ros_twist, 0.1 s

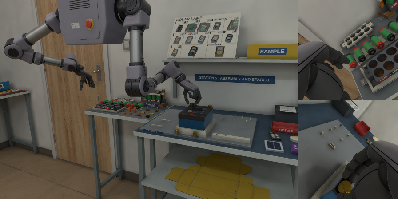R 321 -388 130, 0 0 -100, 25 -97 0, 26, tips 15 26 124, 22 68 125, 5 68 126, -11 40 64, -27 38 58. L 276 361 179, 0 0 -100, -100 0 0, 96, tips 15 12 123, 26 -105 124, 5 -106 125, -16 -106 122, -40 -102 103. Base. Camera -875 -781 451, 85 47 -23, 48 -88 -3

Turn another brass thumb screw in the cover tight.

right_twist: {linear: {x: 0.000, y: 0.000, z: 0.000}, angular: {x: 0.00, y: 0.02, z: 1.95}}
right_gripper: {position: 0.027}
right_thumb: {thumb_x: 0.000, thumb_y: 0.000, thumb_z: 0.000}
right_index: {index_x: 0.000, index_y: 0.000, index_z: 0.000}
right_middle: {middle_x: 0.000, middle_y: 0.000, middle_z: 0.000}
right_ring: {ring_x: 0.000, ring_y: 0.000, ring_z: 0.000}
right_little: {little_x: 0.000, little_y: 0.000, little_z: 0.000}
left_twist: {linear: {x: 0.000, y: 0.000, z: 0.000}, angular: {x: 0.00, y: 0.00, z: 0.00}}
left_gripper: {position: 0.096}
left_thumb: {thumb_x: 0.000, thumb_y: 0.000, thumb_z: 0.000}
left_index: {index_x: 0.000, index_y: 0.000, index_z: 0.000}
left_middle: {middle_x: 0.000, middle_y: 0.000, middle_z: 0.000}
left_ring: {ring_x: 0.000, ring_y: 0.000, ring_z: 0.000}
left_little: {little_x: 0.000, little_y: 0.000, little_z: 0.000}
cmd_vel: {linear: {x: 0.000, y: 0.000}, angular: {z: 0.00}}
